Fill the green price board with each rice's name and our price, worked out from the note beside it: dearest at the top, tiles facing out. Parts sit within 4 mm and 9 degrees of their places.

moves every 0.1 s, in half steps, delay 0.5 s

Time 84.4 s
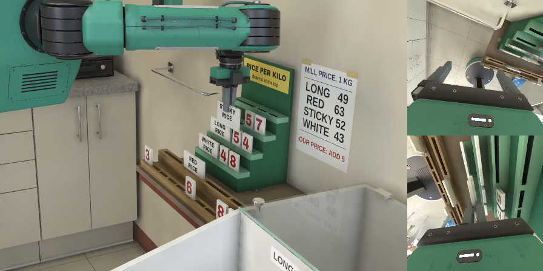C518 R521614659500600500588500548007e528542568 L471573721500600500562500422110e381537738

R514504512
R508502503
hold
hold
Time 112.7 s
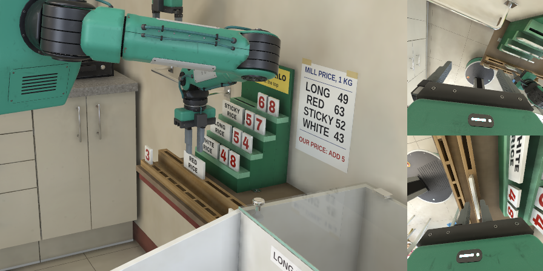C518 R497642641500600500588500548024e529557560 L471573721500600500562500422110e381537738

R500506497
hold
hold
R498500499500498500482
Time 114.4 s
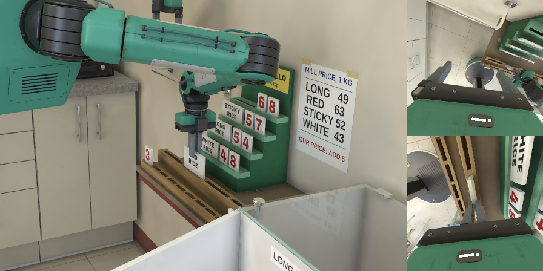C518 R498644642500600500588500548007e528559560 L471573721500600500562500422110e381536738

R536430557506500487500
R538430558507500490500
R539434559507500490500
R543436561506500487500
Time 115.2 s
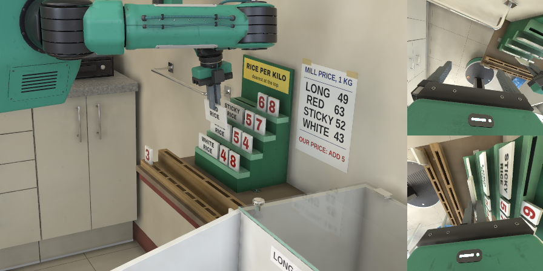C518 R513612664512599507587486547007e528542570 L471573721500600500562500422110e381536738

R535494537
R525504520
R514506507
R507504500
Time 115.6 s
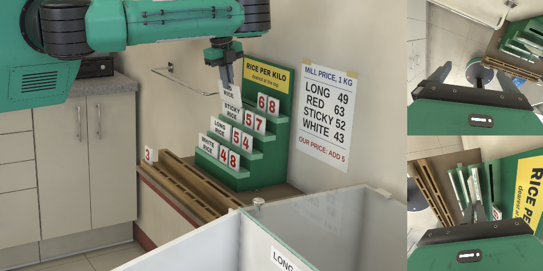C518 R523600678519598511586478547007e525536579 L471573721500600500562500422110e381536738

hold
hold
hold
hold
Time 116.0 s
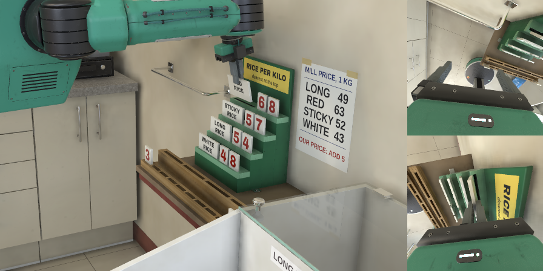C518 R530600686519598511586478547007e521537586 L471574721500600500562500422110e381536738

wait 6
R498498496
hold
hold
hold
R504502501
R512508504498500499500
R508510503
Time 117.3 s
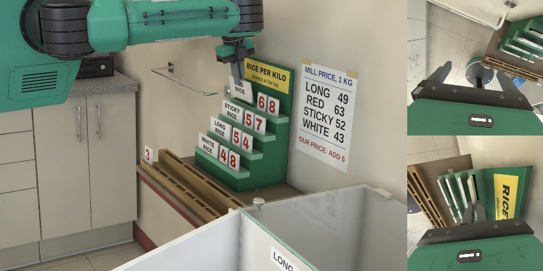C518 R531600686519597511586478547007e521537587 L471573721500600500562500422110e381536738

R502510501
R501512498
R500514497
R498510496
hold
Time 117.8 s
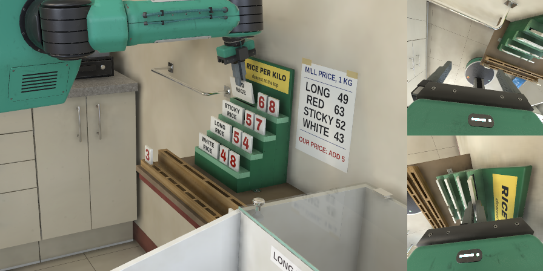C518 R532601687520597511586478547007e521538588 L471573721500600500562500422110e381536738

hold
hold
R498498496499500502507
hold
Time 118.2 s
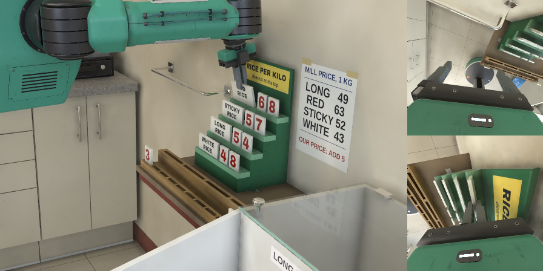C518 R533604687520597511585477547007e521540588 L471573721500600500562500422110e381536738

hold
hold
R500500497502500497500
R506502499506500492500e500498500
R509502501508500489500e500494500
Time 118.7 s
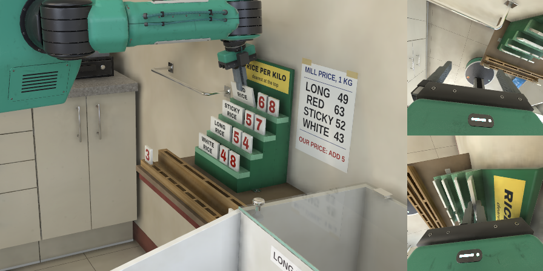C518 R533605687520597511585477547008e521540588 L471573721500600500562500422110e381536738

R508500503509500487500
R508502503506500487500
R508500503505500489500
R503500502505500493500
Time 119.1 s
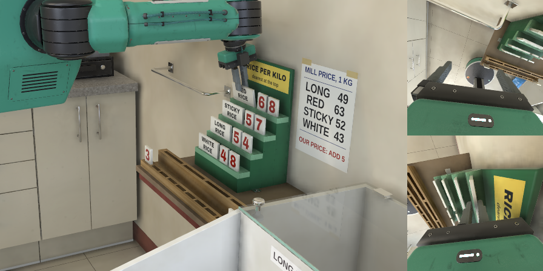C518 R533605687521597511585477547014e521540588 L471573721500600500562500422110e381536738

R501498498502500497500
hold
hold
R500476497500500500510
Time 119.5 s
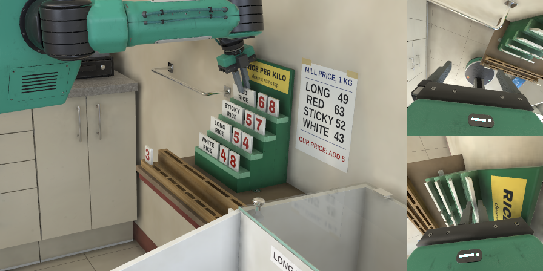C518 R535606688530594516583466545014e521539587 L471573721500600500562500422110e381536738

R496456492
R484456464
R470470435498500503540
R468480417498500506540
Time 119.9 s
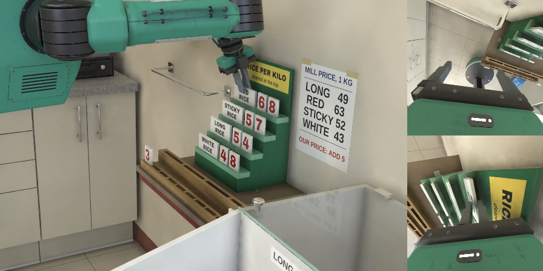C518 R536606689533593518581463545014e521538587 L471573721500600500562500422110e381536738

R465488410498500506540
R466492408495500507540
R466494408495500507525
R466496408497500508500
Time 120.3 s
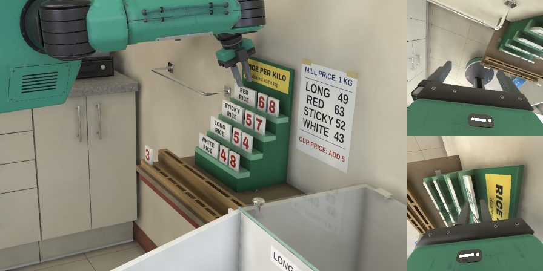C518 R534600686533593518581463545024e523535584 L471574721500600500562500422110e381536738

R466498406497500508500
R467498407495500507500e507492427
R469498408495502507500
R471496416
